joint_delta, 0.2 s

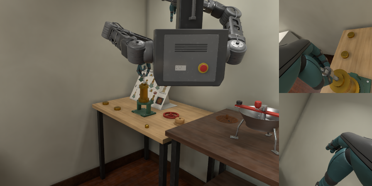R joints 125 16 -75 94 57 -102 80, 517 14 694, 52 1 -85, 84 -19 51, 96, tips 15 -12 123, 21 106 124, 4 106 125, -13 107 122. L joints 116 36 -117 115 -90 106 -23, 454 209 291, 0 0 -100, -9 -100 0, 19, tips 15 -30 124, 23 -65 125, 6 -64 124, -11 -43 56. Torso joints 407. Base. Camera -1128 221 564, 97 1 -25, 1 -100 0

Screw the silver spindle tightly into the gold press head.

R500500500499499500500500t500500500i500500500r500500500 L526563488598362424287485t504461481i498521492m499518491r500500500 B500500500
